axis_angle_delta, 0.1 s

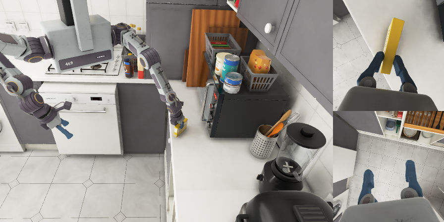R 395 -217 306, 8 48 -87, 99 -11 3, 72. L 412 364 76, -12 35 -93, 95 32 0, 20. Base. Camera 1186 -316 957, -63 48 -61, 57 82 5

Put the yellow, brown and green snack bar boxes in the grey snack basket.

left position: 0.0 0.0 0.7; rotation: -0.17 -0.56 -0.81 0.1; gripper: 0.0
base: 0.0 0.0 0.0
